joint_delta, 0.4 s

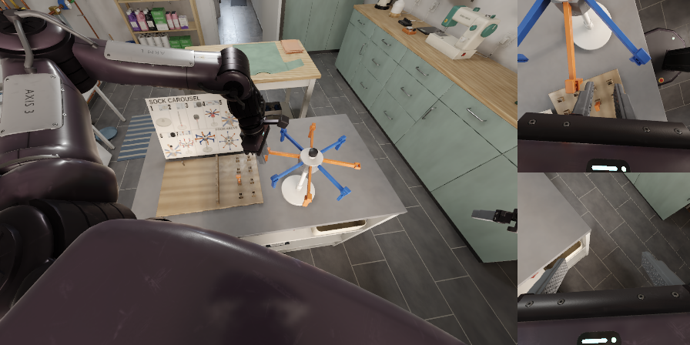R joints 27 119 -32 129 -51 -9 123, 430 -466 1224, 51 -23 -83, -12 -97 20, 110. L joints 111 49 -114 114 -63 12 70, 459 142 1150, 6 -24 -97, -100 -8 -4, 29. Torso joints 913. Base. Head 22 57. Camera 119 24 1610, 50 20 -84, 37 -93 0

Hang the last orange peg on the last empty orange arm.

R499500502499499501500500 L409639432475609412484500 T499 B500500500 E501500
